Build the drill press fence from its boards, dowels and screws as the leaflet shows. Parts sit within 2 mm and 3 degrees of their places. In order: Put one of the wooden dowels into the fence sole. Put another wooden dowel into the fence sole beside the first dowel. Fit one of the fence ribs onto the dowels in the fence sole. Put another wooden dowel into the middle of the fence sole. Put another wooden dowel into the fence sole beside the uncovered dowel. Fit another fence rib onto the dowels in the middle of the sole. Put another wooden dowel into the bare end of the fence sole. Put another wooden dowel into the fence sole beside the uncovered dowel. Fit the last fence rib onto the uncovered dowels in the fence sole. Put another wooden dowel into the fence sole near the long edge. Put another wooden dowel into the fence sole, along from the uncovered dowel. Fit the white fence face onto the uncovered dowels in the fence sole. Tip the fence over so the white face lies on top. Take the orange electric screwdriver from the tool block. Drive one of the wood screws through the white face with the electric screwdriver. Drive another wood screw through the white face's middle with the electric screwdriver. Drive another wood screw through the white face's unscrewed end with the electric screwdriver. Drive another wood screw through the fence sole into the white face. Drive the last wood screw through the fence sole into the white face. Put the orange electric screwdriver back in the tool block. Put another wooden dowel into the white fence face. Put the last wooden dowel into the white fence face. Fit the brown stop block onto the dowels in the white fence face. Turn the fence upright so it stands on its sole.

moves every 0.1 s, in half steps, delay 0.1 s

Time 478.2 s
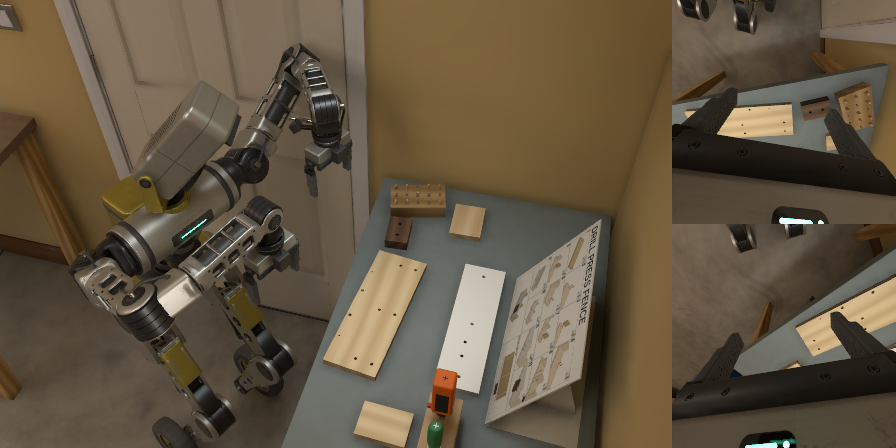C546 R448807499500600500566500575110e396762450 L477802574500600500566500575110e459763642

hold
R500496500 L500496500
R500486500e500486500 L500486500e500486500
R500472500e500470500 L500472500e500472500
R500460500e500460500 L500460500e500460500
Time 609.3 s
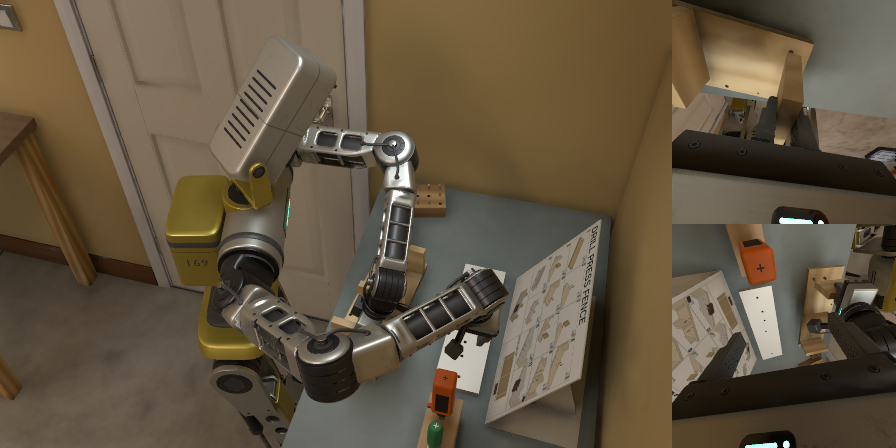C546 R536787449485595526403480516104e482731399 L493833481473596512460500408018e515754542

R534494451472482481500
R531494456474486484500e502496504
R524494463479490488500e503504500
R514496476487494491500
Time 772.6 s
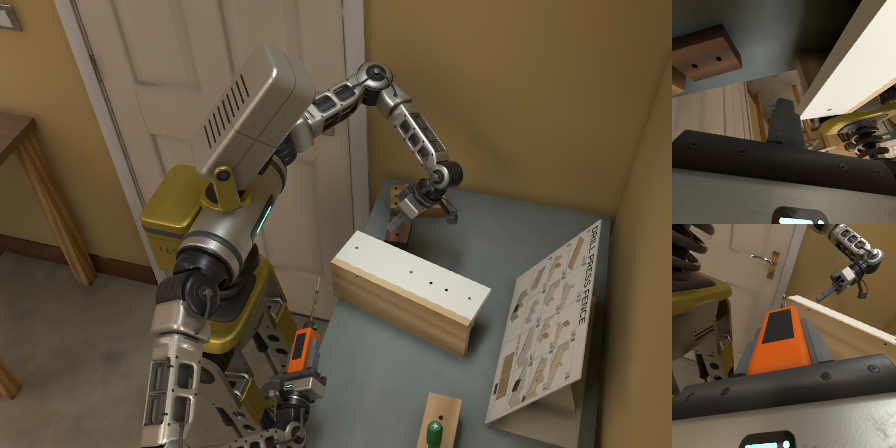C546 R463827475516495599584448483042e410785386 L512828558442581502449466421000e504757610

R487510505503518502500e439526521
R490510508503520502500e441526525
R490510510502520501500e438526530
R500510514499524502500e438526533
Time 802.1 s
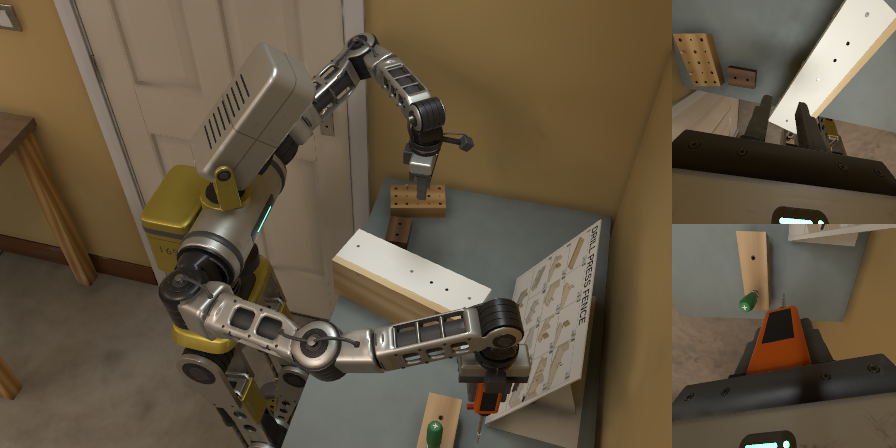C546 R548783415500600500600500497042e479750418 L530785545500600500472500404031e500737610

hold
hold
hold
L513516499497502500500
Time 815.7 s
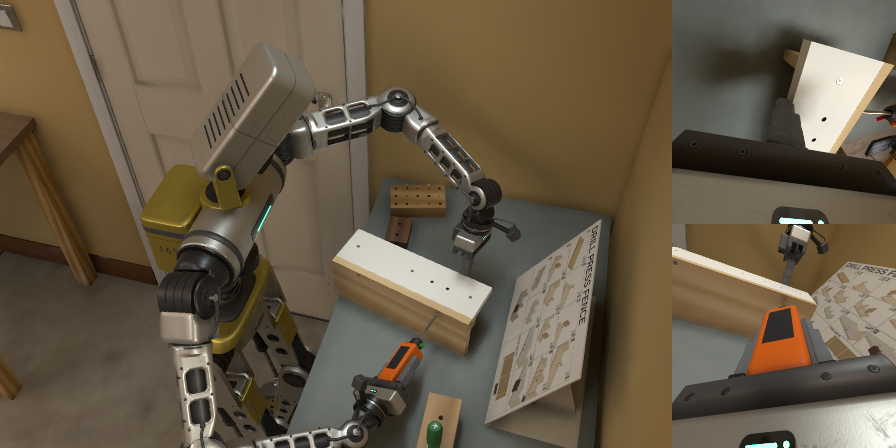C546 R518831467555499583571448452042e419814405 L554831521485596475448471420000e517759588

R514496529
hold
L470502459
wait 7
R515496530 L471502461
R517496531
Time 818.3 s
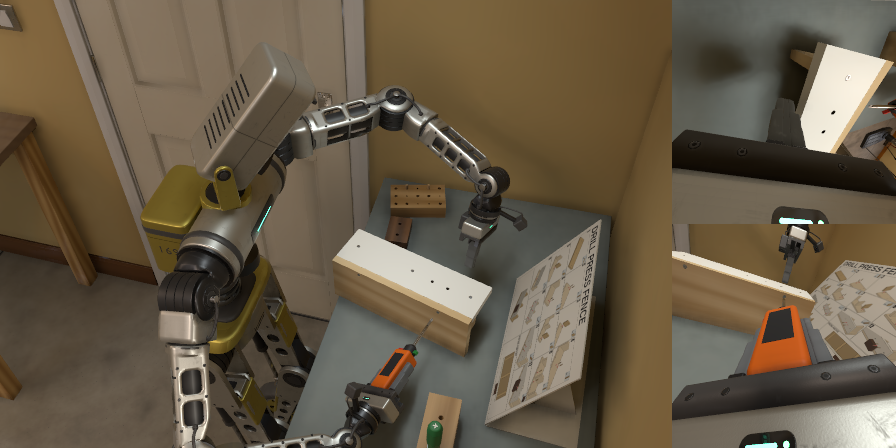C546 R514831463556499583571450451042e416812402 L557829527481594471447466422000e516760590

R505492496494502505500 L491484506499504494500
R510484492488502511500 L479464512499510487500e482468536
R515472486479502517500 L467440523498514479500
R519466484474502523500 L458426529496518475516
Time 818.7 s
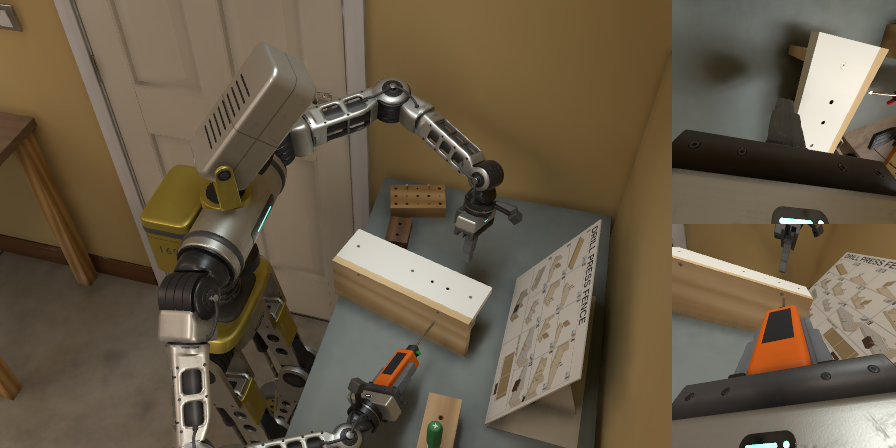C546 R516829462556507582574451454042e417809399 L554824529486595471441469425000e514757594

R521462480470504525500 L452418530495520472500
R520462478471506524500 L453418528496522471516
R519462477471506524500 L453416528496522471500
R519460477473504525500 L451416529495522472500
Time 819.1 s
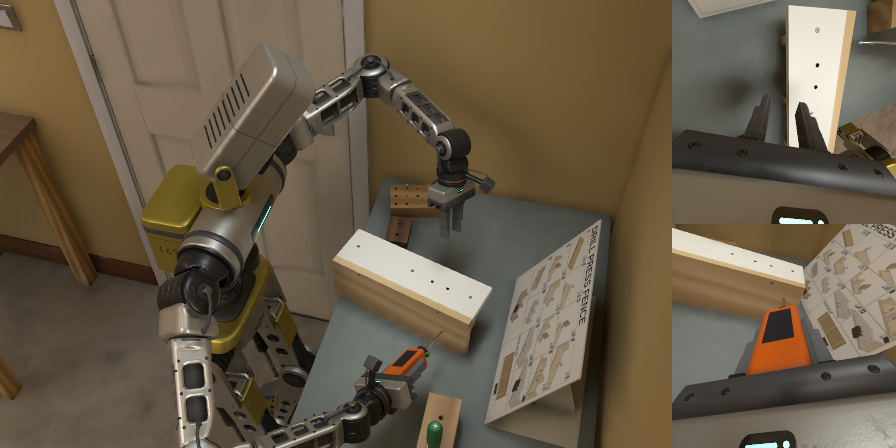C546 R520822457555535576581456461042e424791388 L545806535502595469426481436031e504750610

R520458478473504525500 L453416528495522472500
R522460476472506527500 L454420527497520473500
R519460477470506525500 L462434522498516479500
R520460475471506524500 L471454517498512486500
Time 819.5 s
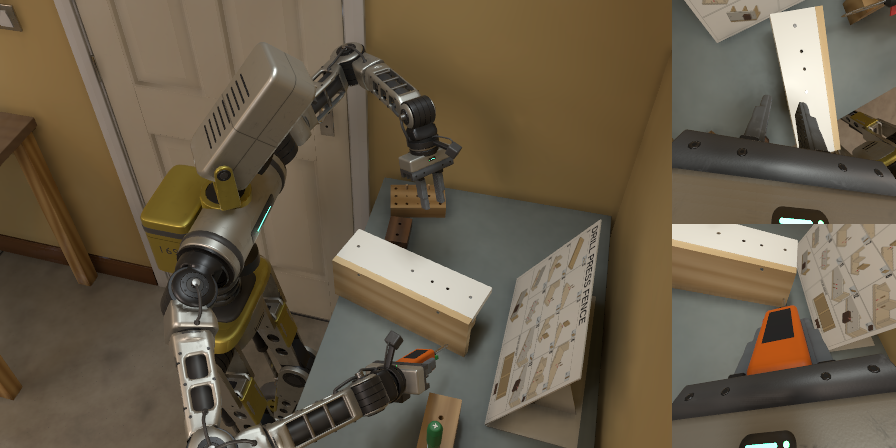C546 R524814453548560564588464467042e432776385 L535789541517592465414496448031e492750621

R520458475471506524500 L487476508499508492500
R519458477470504525500 L496492502
R517458475471504524500
R517458475473504525500
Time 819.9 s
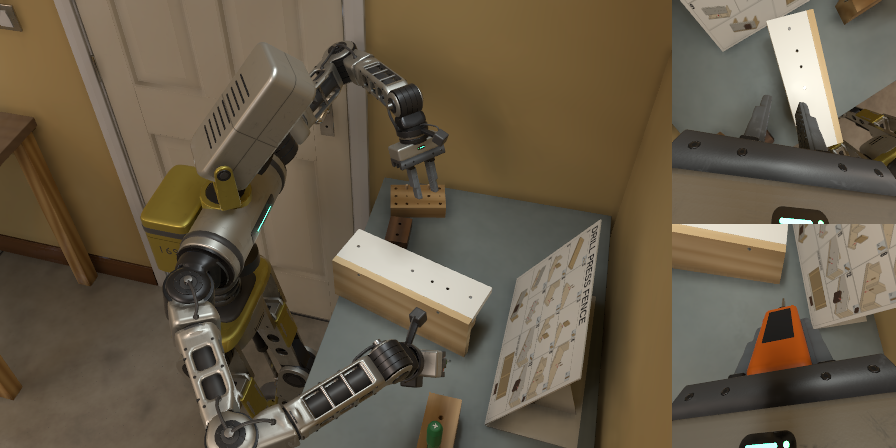C546 R528805447537580547592474471042e443768387 L532784542521591463412501452031e487750625

R518460474473506525500
R520460475471504524500
R522466472470504525500
R521476470470504525500
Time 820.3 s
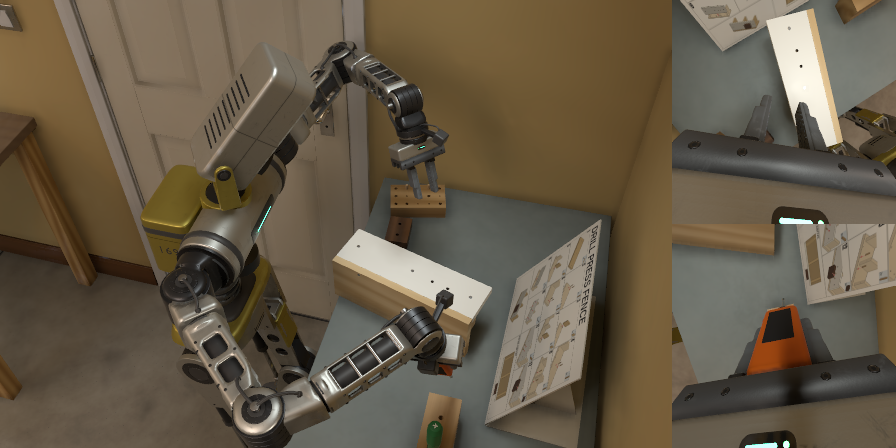C546 R532797441522594527595486472042e455759393 L532784542521591463412500452031e487750624

R512506479471504524500e549468542
R502532487472504522500
R496538492477504518500
R496528495482502515500
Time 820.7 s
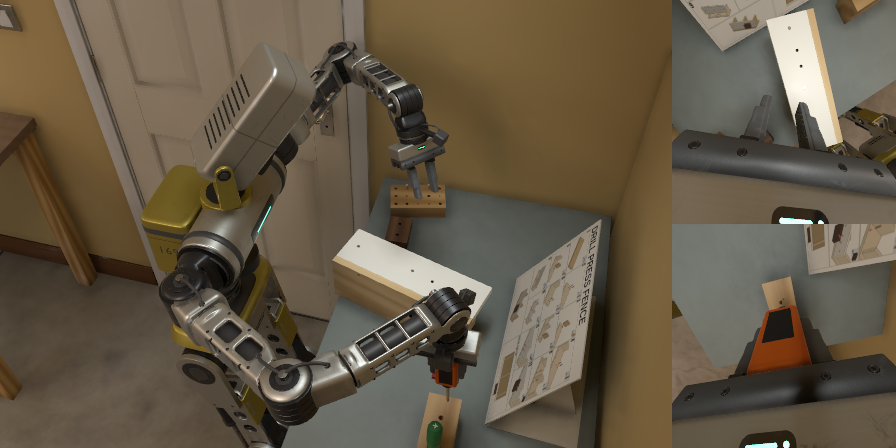C546 R534800437505600506596497471042e466753401 L532784542520591463412500452031e487751624

R497514498
R499504502
R500498500500500500500
R500498500
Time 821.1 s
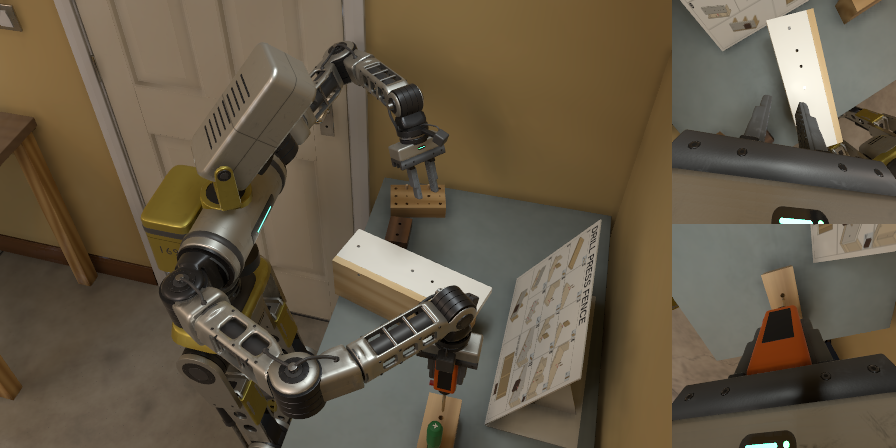C546 R534803437500600501595500470042e469753404 L532784542520591463412500452031e487751624

R500500500
R498516503500498500500
R496532502
R497530500500498500500
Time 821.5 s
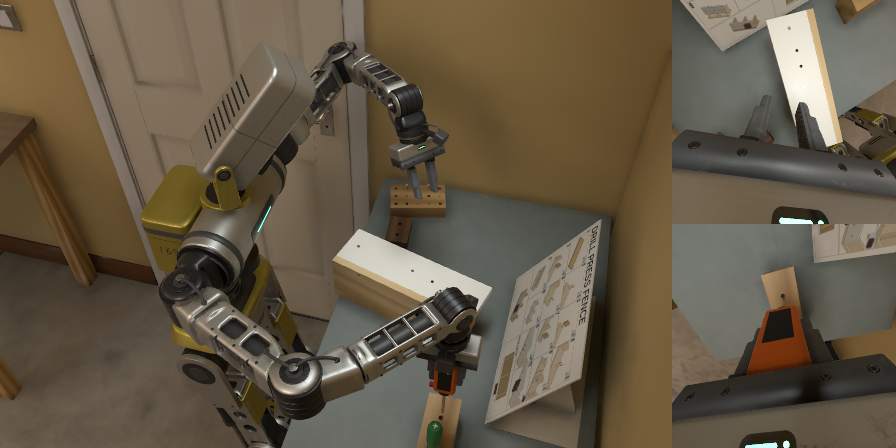C546 R533807437500600500596500471042e469755404 L532784542520591463412500452031e487751624

R500516500
R500510500
R499510502
R499510502
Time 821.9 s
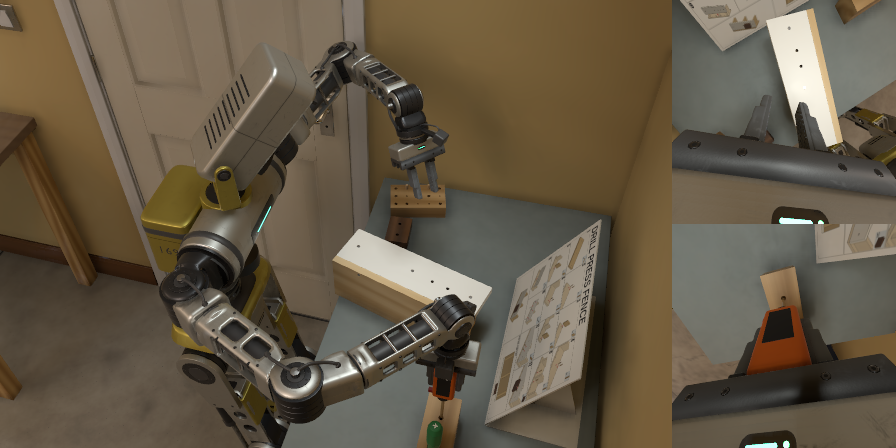C546 R533810437500600500596500472042e469756404 L532784542520591463412500452031e487751624

R500510500
hold
hold
hold
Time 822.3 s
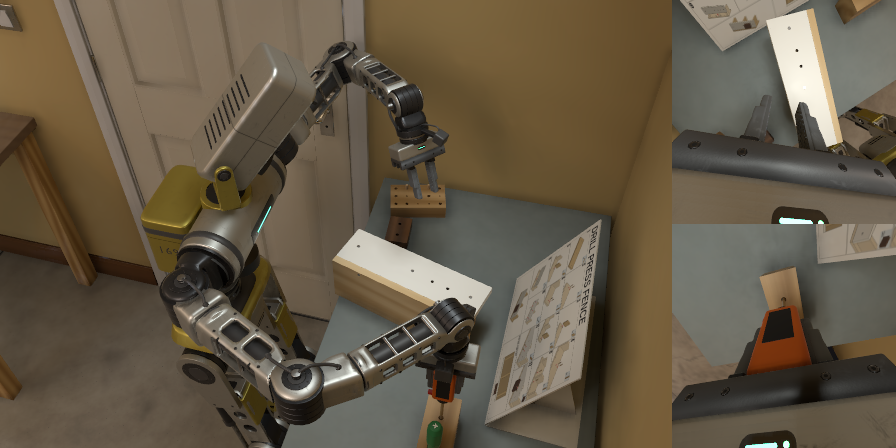C546 R533812437500600501596500472042e469757404 L532784542520591463412500452031e487751624

R500520500
R500542500
R498554499
R499548502
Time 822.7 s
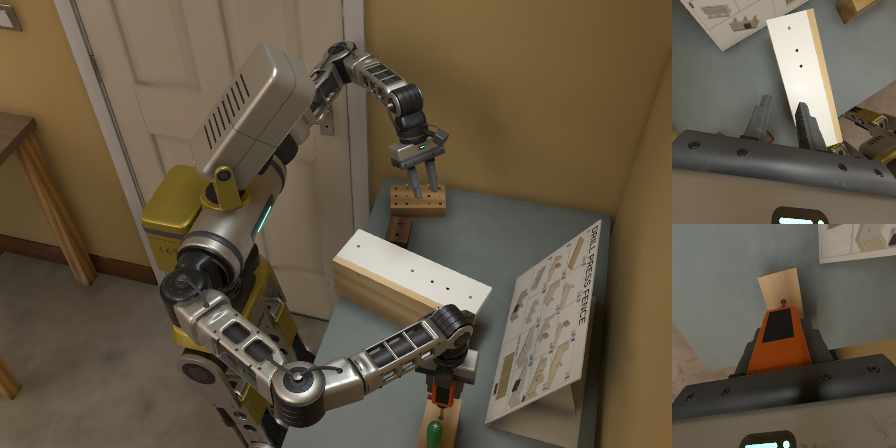C546 R533818437500600500596500472042e469759404 L532784542520591463412500452031e487751624

R499536502
R500522500
hold
hold
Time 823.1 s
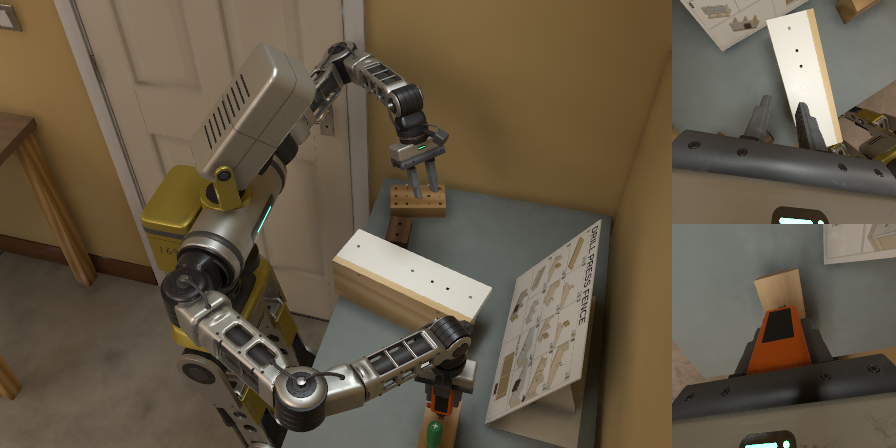C546 R533825437500600501596500472042e469763404 L532784542520591463412500452031e487751624

R500498500
hold
L501496498502498501500
L498474489510490500500
L498452479520480499500e537444460
L502454480518470503500e537444458
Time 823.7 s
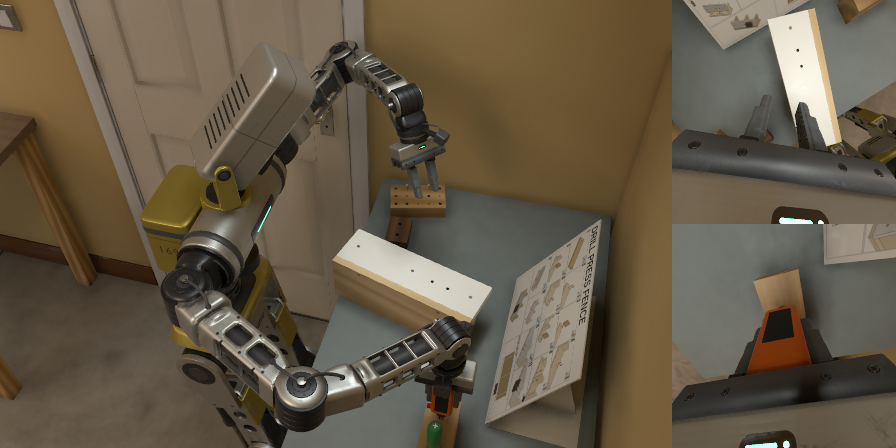C546 R533825437500600500596500472042e469763404 L532782542521592466414501450031e489749623

L506468487509464504500
L508484496504464505500
L510492500501464508500
L512500501499464509500
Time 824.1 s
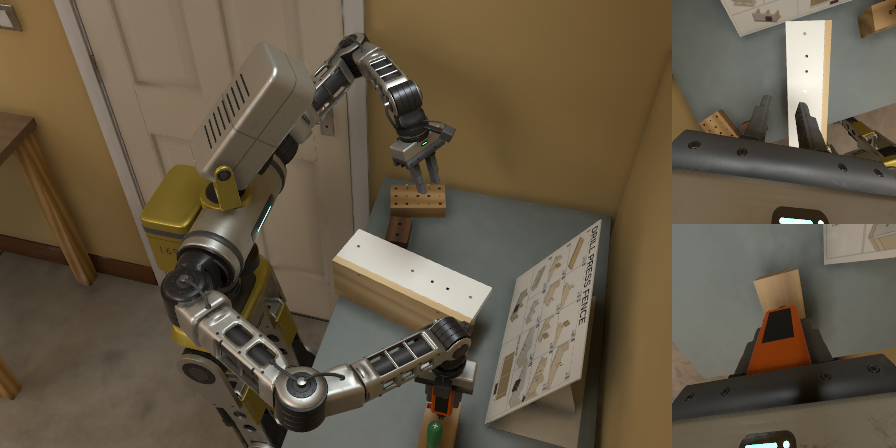C546 R533825437500600501596500472042e469763404 L533775538525595480428504431031e496740615

L513504502500464507500
L513508506500464507500
L514510508499464509500
L513514509499464509500
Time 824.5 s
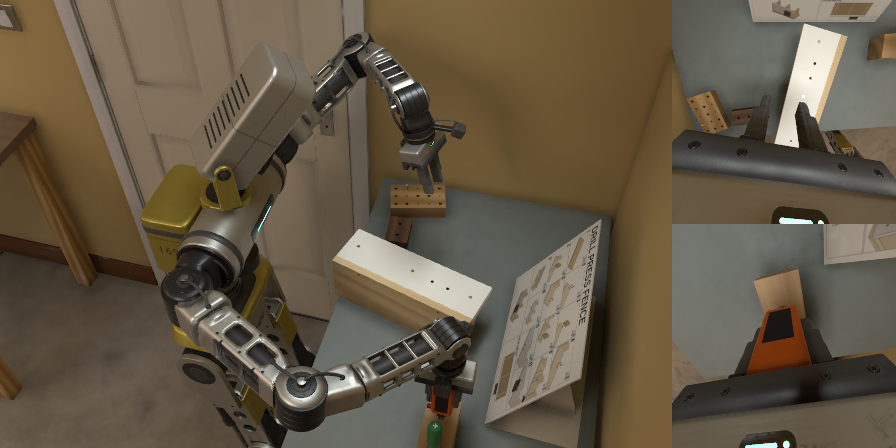C546 R533825437500600501596500472042e469763404 L536775539524596487449500414031e498738612

L515516510500464507500
L514518512500464507500e503496495
L515520513500462507500e503496495
L517520514500462507500e503498495
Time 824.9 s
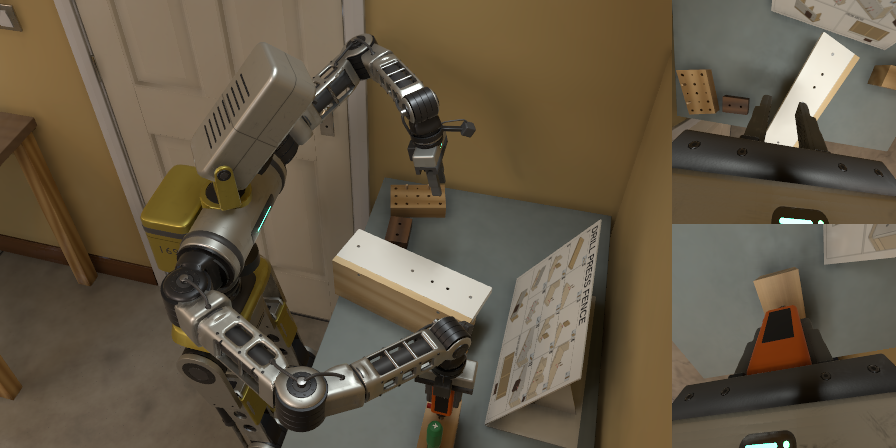C546 R533825437500600501596500472042e469763404 L539779542520598493477497403031e499737610

L516524516500464507500
L515524518501464506500
L515526520501464506500
L514526522501464506500
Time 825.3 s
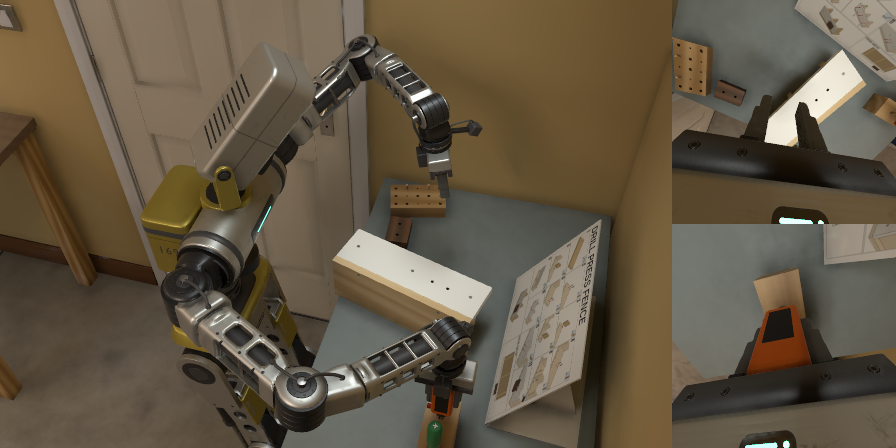C546 R533825437500600501596500472042e469763404 L542784545517599497502497400031e500738610

L516528523502462504500
L514528525502462504500
L513530526502464504500
L514532529502464504500
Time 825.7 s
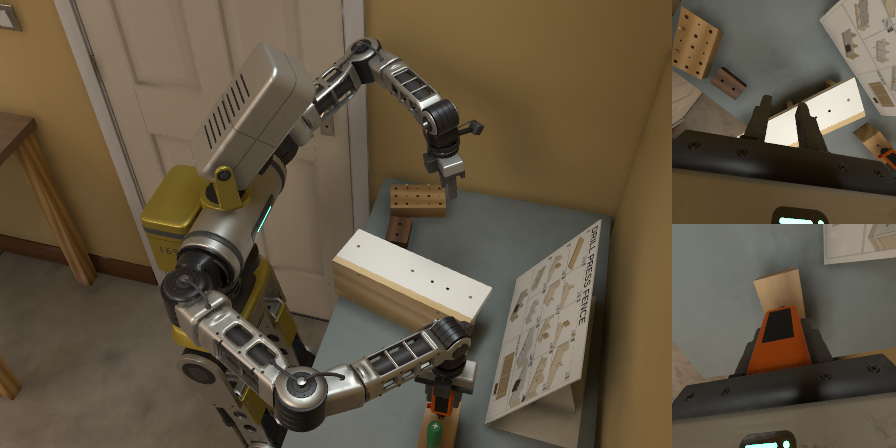C546 R533825437500600501596500472042e469763404 L546790550512599503533499405031e501741610

L514532529503464502500
L512532532505464503500
L512532535505462503500
L511534537503462502500
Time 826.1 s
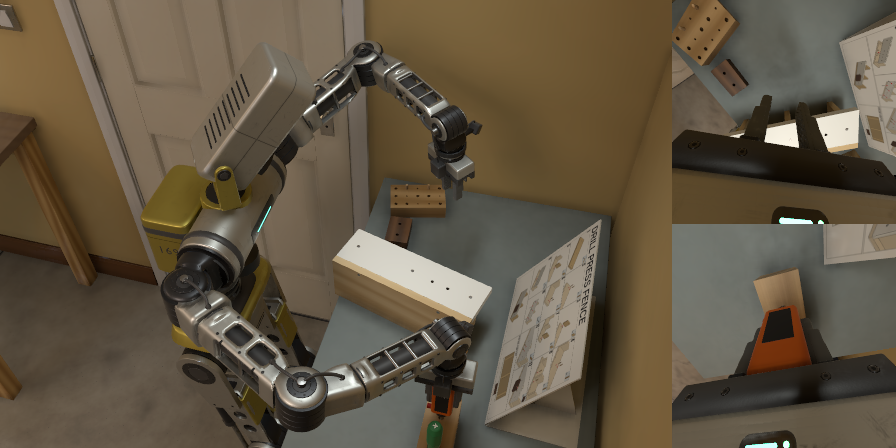C546 R533825437500600501596500472042e469763404 L548797556509599508554502416031e502742610

L510534538504462501500e495504507
L509536540504464501500
L507534542506464502500
L505536545507464500500
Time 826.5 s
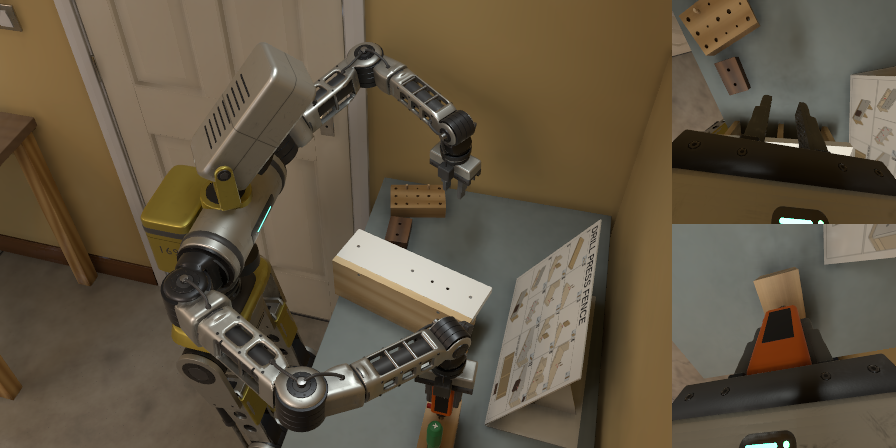C546 R533825437500600501596500472042e469763404 L551804564504599513575505434031e501744611

L502536546506464499500
L503536548506464499500
L502536550507464500500
L501538552508462499500
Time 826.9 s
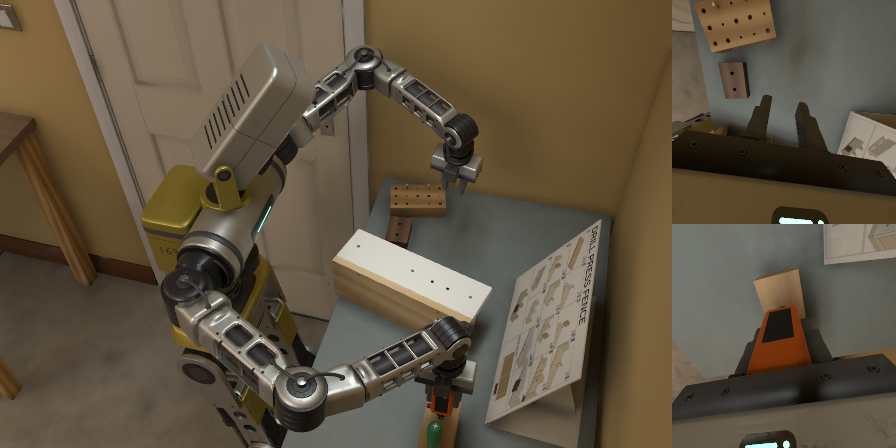C546 R533825437500600501596500472042e469763404 L552813575499598519591508460031e500748614

L497538554508462499500
L495538555508464499500
L492536558508464499500
L489538558509464497500
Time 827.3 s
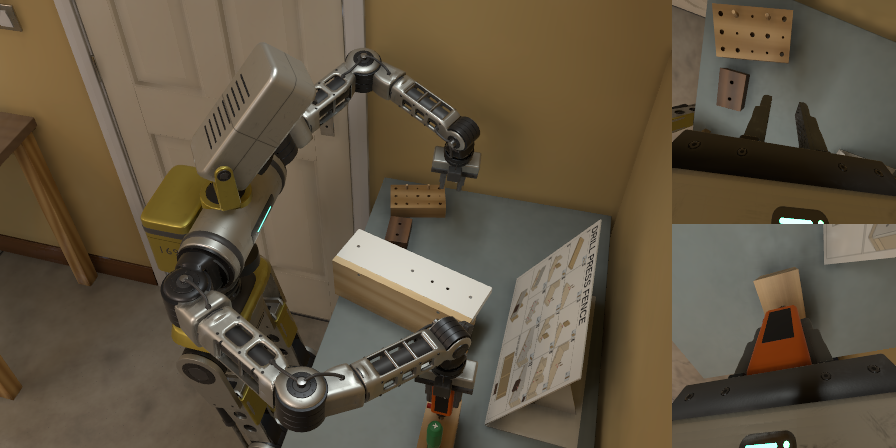C546 R533825437500600501596500472042e469763404 L551821587494597524599509488031e498752617

L489538561509464497500
L485538563509466497500
L483536563509464497500
L480536564511464495500
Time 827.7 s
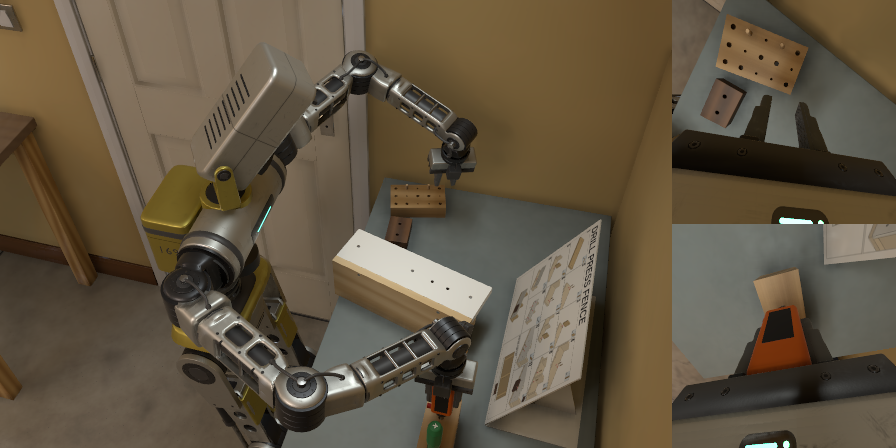C546 R533825437500600501596500472042e469763404 L549828598490596528599507511031e495754619

L477536567511464495500
L472538568512466496500
L473536564512468496500
L483522539507480497500
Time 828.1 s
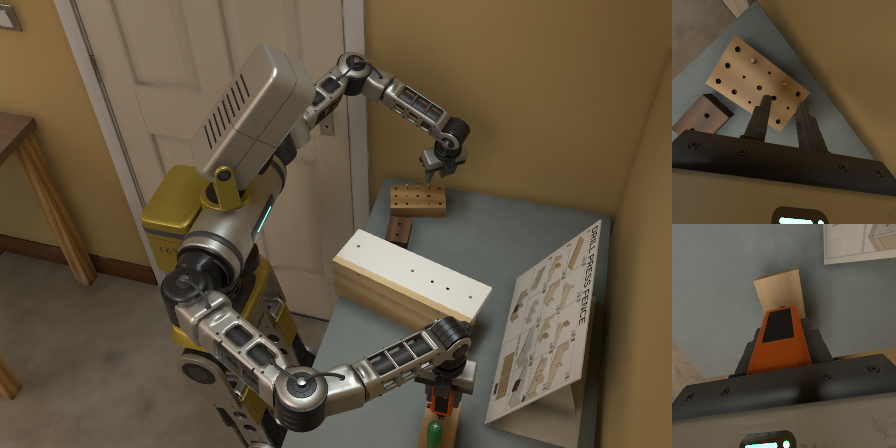C546 R533825437500600501596500472042e469763404 L544836613485593532593502538031e491758623

L494506513
hold
L500498500500500500500
R500500500500500500522 L500500500500500500488
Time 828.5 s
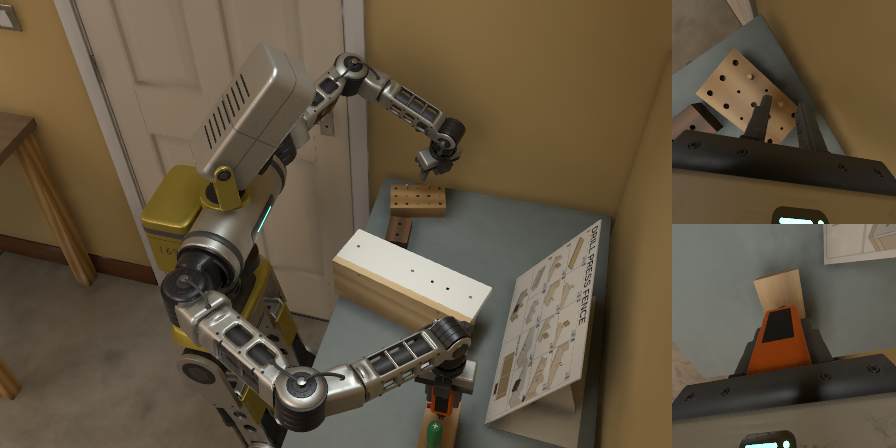C546 R533825437500600501596500472042e469763404 L541839618483593533589500546031e490759624

L500500500499504502500
R500496500 L501500498497506500500
R499480502 L503500500500502500500
R499460502 L500500500501496498500
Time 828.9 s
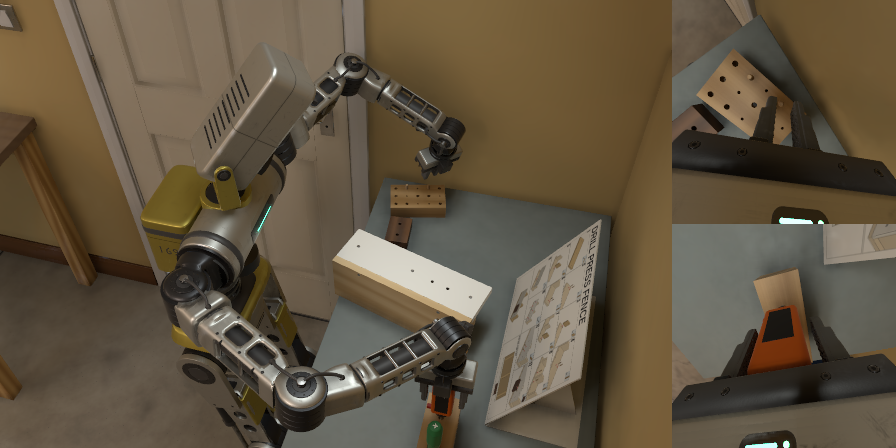C546 R533825437500600501596500472064e469763404 L541839618483593533590501544019e489759624

R500430500
R500408500 L500498500500498500500
R500396500
R500400500 L500500500
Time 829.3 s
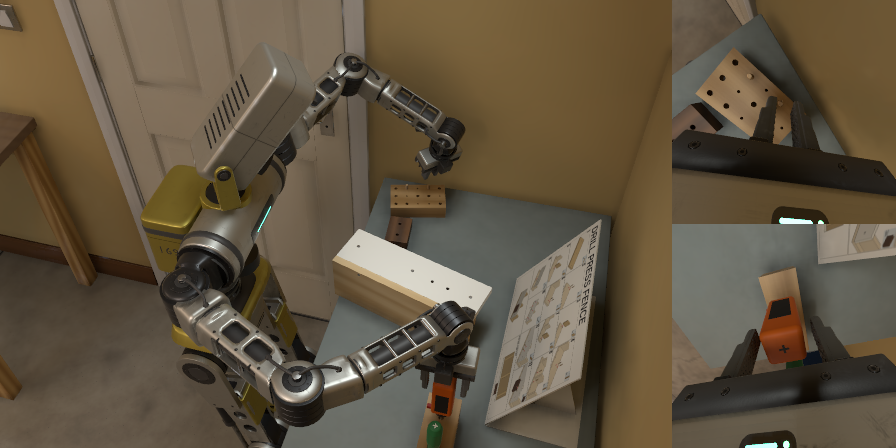C546 R533811437501600501596500472064e469757404 L541839618483593533589500546019e490759624

R500420500503500500500
R497442500508500499500
R480448498515500496500
R458446490521500495500
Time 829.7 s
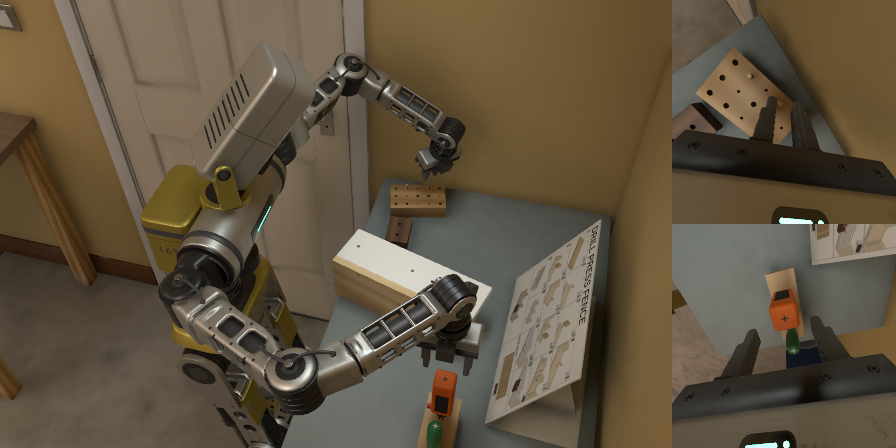C546 R533794437501600503596500472064e468750404 L541839618483593533589500546019e490759624

R435460484523500494500
R423478481523500494500e414508438
R416492480523500494500
R414496479523500494500
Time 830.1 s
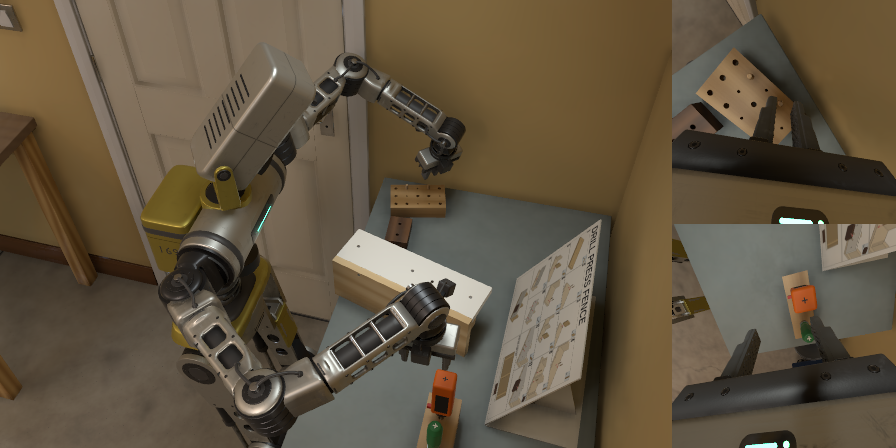C546 R521785434506598519596500472064e455750394 L541839618483593533589500546019e490759624

R414498479523500494500
R417498479522500493500
R431500484518500495500
R452500488513500499500
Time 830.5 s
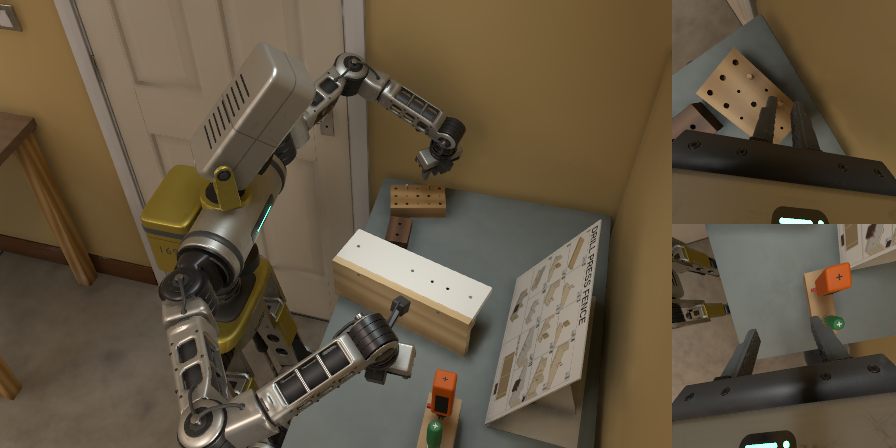C546 R503784430511593535596499471064e433755384 L541839618483593533589500546019e490759624

R476500496507500500500
hold
hold
hold
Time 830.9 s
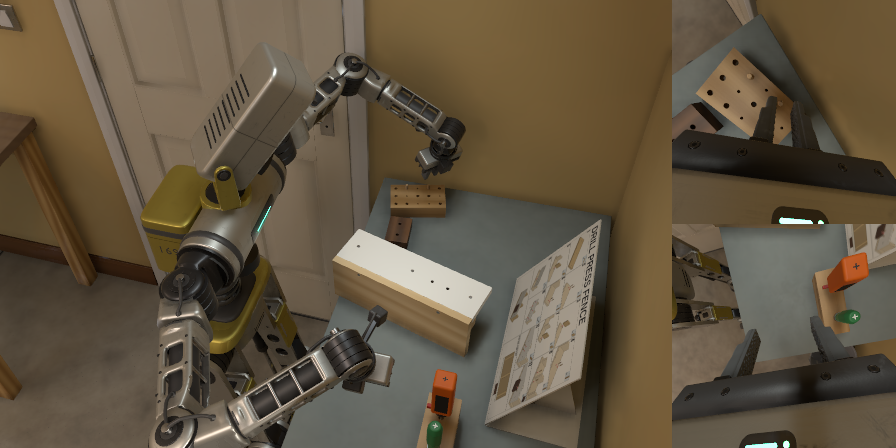C546 R496784428512591541596500471064e425756382 L541839618483593533589500546019e490759624

hold
L499524502
L498546503
R500500500 L498548503
L500536500
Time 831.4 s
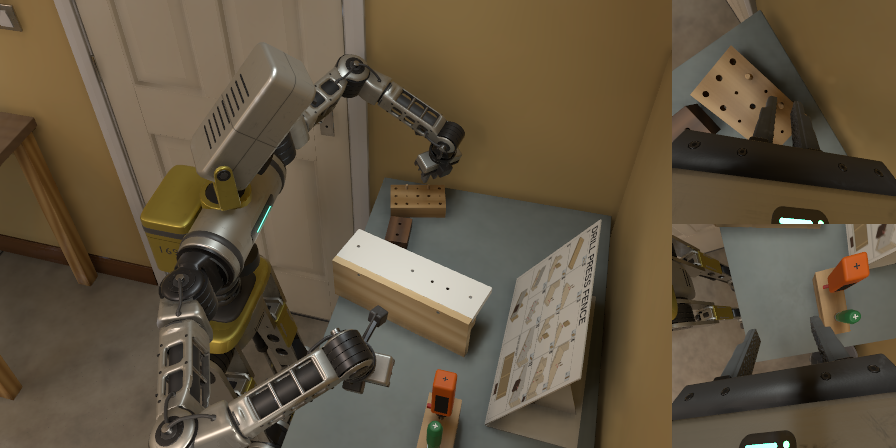C546 R496784428512591541596500471064e425756382 L541844618483593533589500546019e491760623

L500522500
L498514499
hold
L500502500
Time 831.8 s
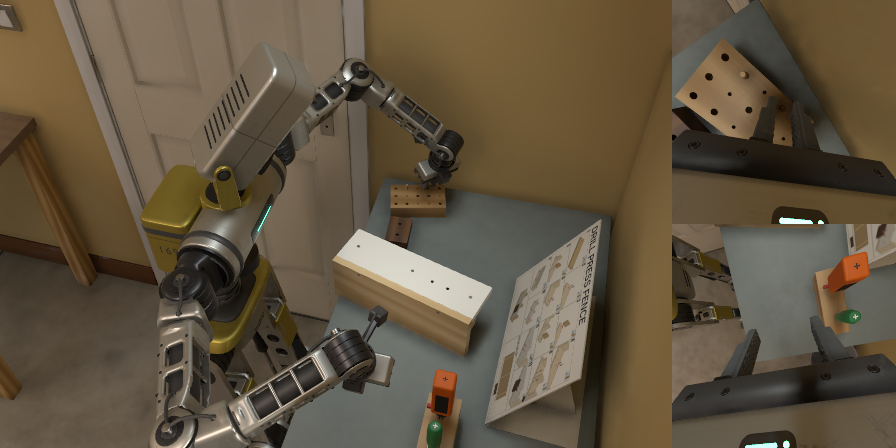C546 R496784428512591540596500471064e425756382 L541849618483593533589500546019e493761622

L501500498500500500481
hold
L500500500
hold
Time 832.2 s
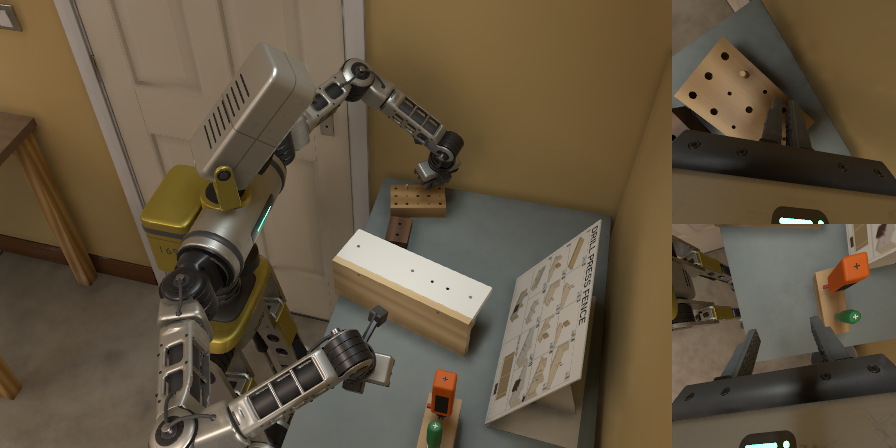C546 R496784428512591540596500471064e425756382 L541850618483593533589500546006e493761621

hold
hold
L500488500
L500474500
L500458500
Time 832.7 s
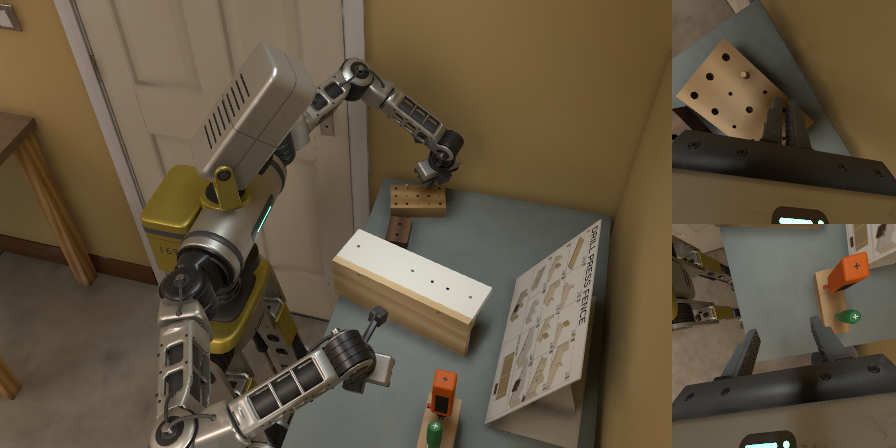C546 R496784428512591540596500471064e425756382 L541848618483593533589500546006e492761622

L500446500500502500500
L502444501500506500500
L500446497500510500500
L498440474502518501500
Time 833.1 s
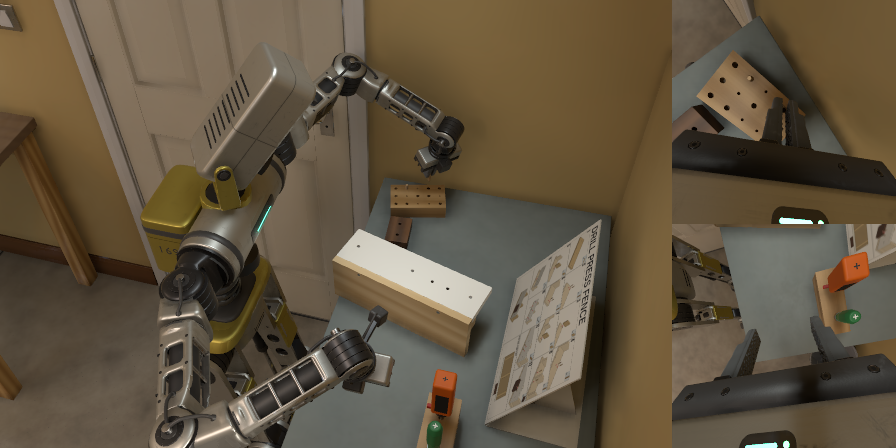C546 R496784428512591541596500471064e425756382 L541837618484593533590500543006e489759624

L498434450502524501500
L498442426500526500500
L494456411500526500500
L494464403502526501500
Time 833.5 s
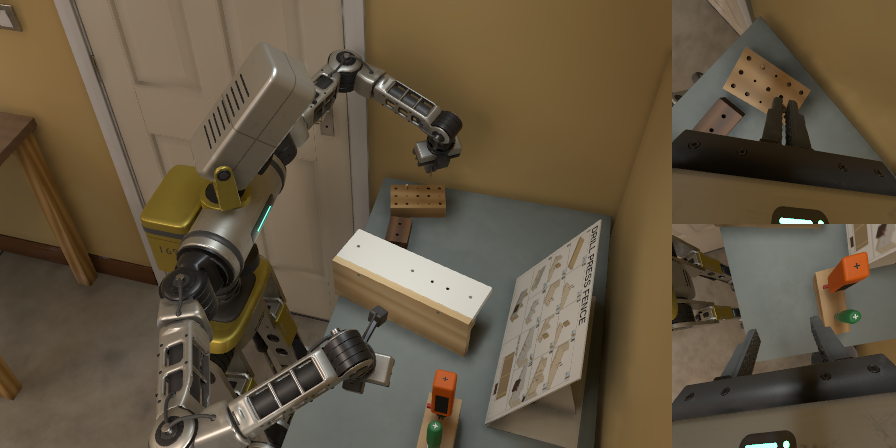C546 R496784428512591540596500471064e425756382 L541824606490593536596500527006e487757625

L494468401499524502500
L494474401499524502500
L494476401500526500500e542474461
L492476399500526500500
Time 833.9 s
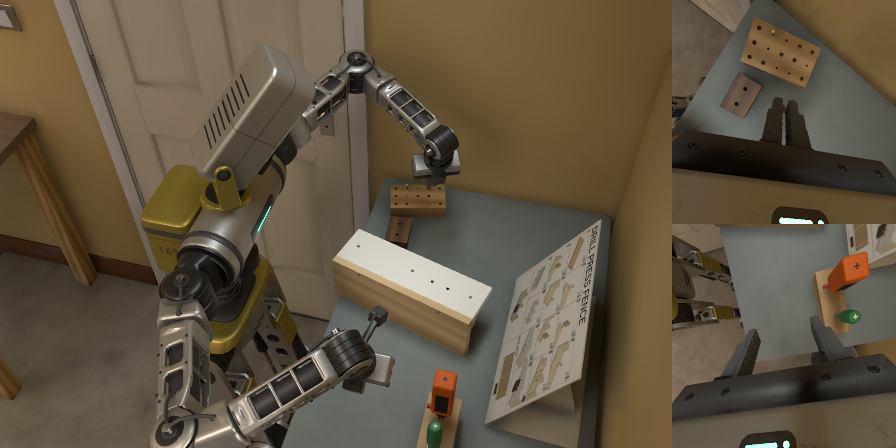C546 R496784429512591540596500471064e425757382 L539817582498593538600500506006e497752617

L493474398499526502500
L493476398499526502500
L495478399500526500500
L495480399500526500500
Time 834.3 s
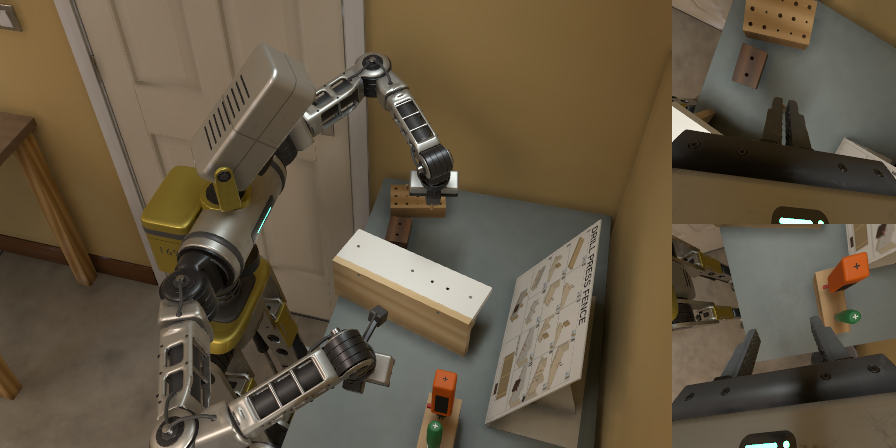C546 R496784428512591540596500471064e425757382 L538813563504593538599500489006e505749608

L493482398499526502500
L493482398497526500500e535476422
L494484396498526499500e531478417
L494486396500526500500
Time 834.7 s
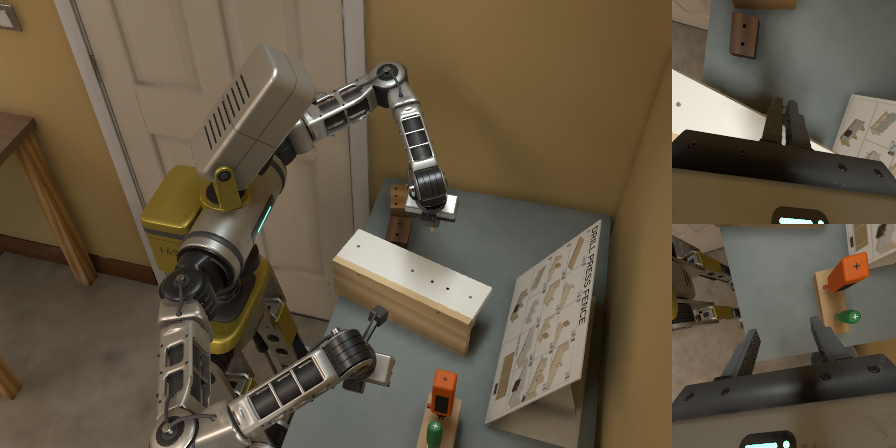C546 R496784428512591540596500471064e425757382 L537808541511593536595500469006e514745592

L493496398500526500500
L495514409498526499500
L496536426498524499500
L498548457498520499500
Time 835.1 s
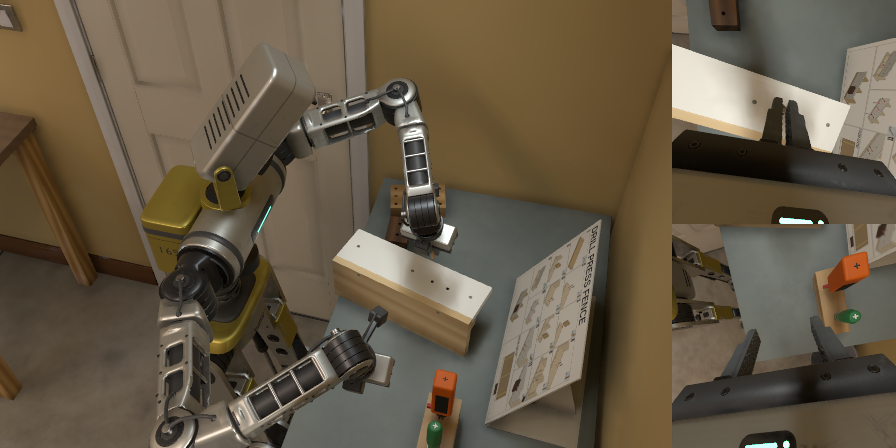C546 R496784428512591540596500471064e425756382 L535811518519593533587500450006e519745571

L500548486500514500500
R500500500 L501530498499508502500
hold
hold
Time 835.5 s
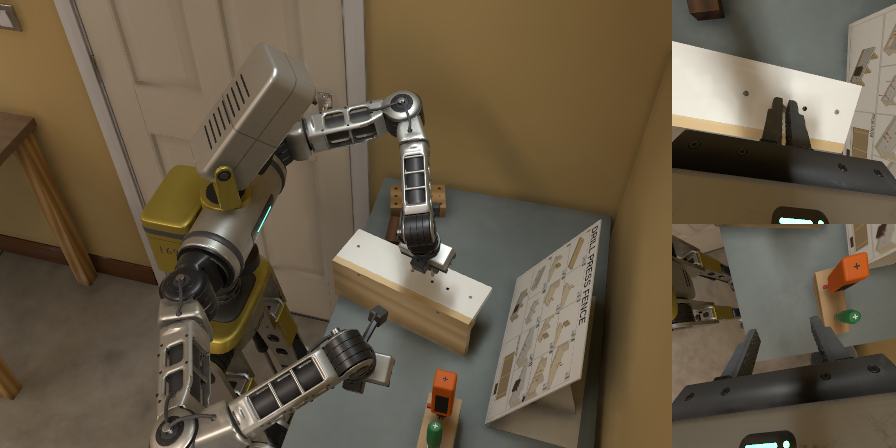C546 R496784428512591540596500471064e425756382 L535817516520593531583500444006e520748569

hold
L499516502
L500530503
L500530503501498498500
L500518500
